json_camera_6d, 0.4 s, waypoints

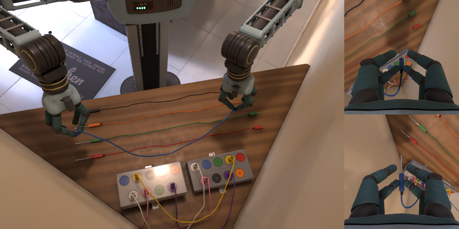R -270 35 678, 1 74 67, 70 -49 53, 18, tips 19 -17 131, 19 17 131, -19 11 130, -19 -11 129. L 198 -38 770, 18 52 84, 93 18 -31, 21, tips 19 19 131, 19 -19 131, -19 -11 129, -19 11 129. Base. Camera 906, 5 -42 -91
{"right": {"position": [-0.270, 0.035, 0.678], "rotation": [-0.716, -0.464, 0.522, 0.698, -0.487, 0.525], "gripper": 0.018, "thumb": [0.019, -0.017, 0.131], "index": [0.019, 0.017, 0.131], "middle": [-0.019, 0.011, 0.130], "ring": [-0.019, -0.011, 0.129]}, "left": {"position": [0.198, -0.038, 0.770], "rotation": [0.313, -0.834, 0.454, 0.933, 0.181, -0.311], "gripper": 0.021, "thumb": [0.019, 0.019, 0.131], "index": [0.019, -0.019, 0.131], "middle": [-0.019, -0.011, 0.129], "ring": [-0.019, 0.011, 0.129]}, "base": [0.000, 0.000, 0.000]}

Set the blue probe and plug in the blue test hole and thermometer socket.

{"right": {"position": [-0.267, 0.039, 0.674], "rotation": [-0.701, -0.458, 0.547, 0.713, -0.477, 0.514], "gripper": 0.019, "thumb": [0.019, -0.017, 0.131], "index": [0.019, 0.018, 0.131], "middle": [-0.019, -0.009, 0.119], "ring": [-0.019, 0.009, 0.119]}, "left": {"position": [0.197, -0.034, 0.765], "rotation": [0.301, -0.824, 0.481, 0.939, 0.169, -0.299], "gripper": 0.021, "thumb": [0.019, 0.018, 0.131], "index": [0.019, -0.019, 0.131], "middle": [-0.019, 0.008, 0.118], "ring": [-0.019, -0.009, 0.118]}, "base": [0.000, 0.000, 0.000]}
